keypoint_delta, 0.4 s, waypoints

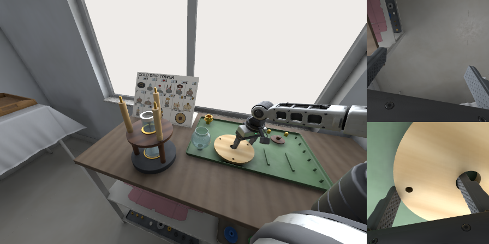R 289 439 442, -4 99 13, -96 0 -27, 79. L -372 -6 2, 0 100 1, -64 1 -77, 110. Base. Head -31 35. Camera 465, 0 57 82, 100 0 0

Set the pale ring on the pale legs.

R499458500489500497513500503 B500500500
